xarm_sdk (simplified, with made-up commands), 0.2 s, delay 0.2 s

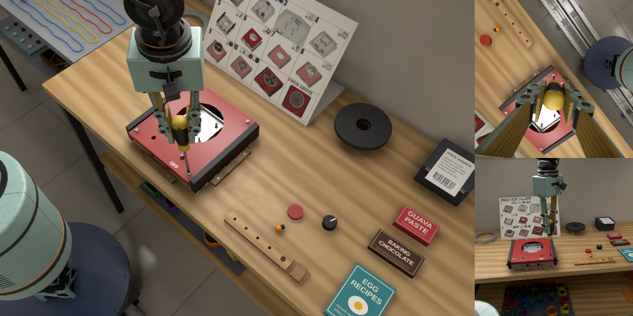R 11 -529 230, 0 0 -100, 9 100 0, 30. Base. Camera -534 -585 947, 54 -6 -84, -12 -99 0
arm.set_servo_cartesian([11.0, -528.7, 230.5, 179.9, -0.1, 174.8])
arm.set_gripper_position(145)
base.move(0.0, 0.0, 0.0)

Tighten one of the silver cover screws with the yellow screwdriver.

arm.set_servo_cartesian([11.1, -528.1, 225.5, 179.9, -0.1, 195.2])
arm.set_gripper_position(97)
base.move(-0.1, 0.0, 0.0)
